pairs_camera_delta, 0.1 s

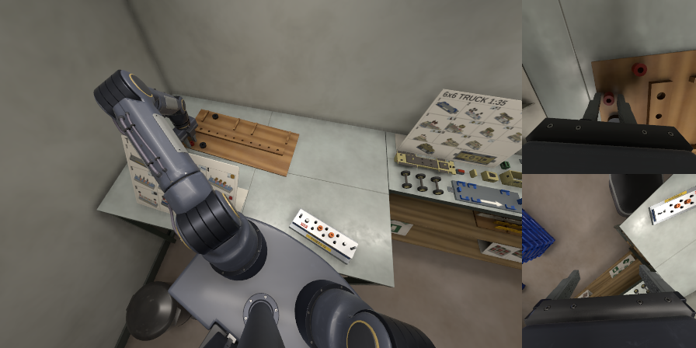R 558 211 362, 1 47 88, -62 -69 37, 110. L -329 -150 959, 0 48 88, 50 -76 42, 30. Base. Head 35 61. Camera 1577, 0 -48 -88

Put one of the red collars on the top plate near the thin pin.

R: position x=+0 y=+0 z=+0 | L: position x=+0 y=+0 z=+0 rotation rx=+0.1 ry=+0.0 rz=+0.0 grip=-30 | base forward=+0 left=+0 turn_left=+0.0 | head pan=-0.1 tilt=-0.1
